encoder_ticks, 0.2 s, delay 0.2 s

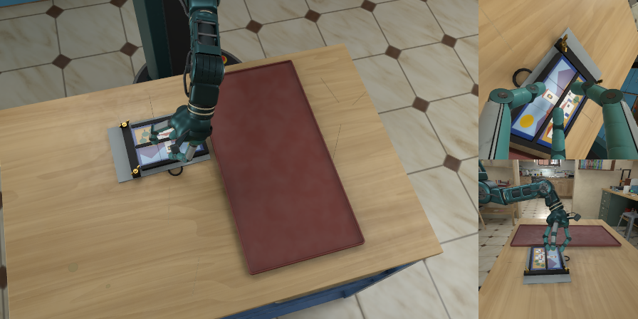R joints 31 20 84 -11 -70 143, 427 -328 58, -31 -46 -83, -95 13 28, 44, tips 0 -30 153, 26 15 153, -26 15 152. Torso joints 689. Base. Camera 907 -517 1028, -32 29 -90, 58 81 5
2403,2271,3000,1921,1254,3672,44,0,-30,153,26,15,153,-26,15,152,689,0,0,2048

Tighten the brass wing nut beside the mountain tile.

2299,2151,3167,1956,1215,3622,44,0,-31,152,26,15,152,-27,16,152,689,0,0,2048
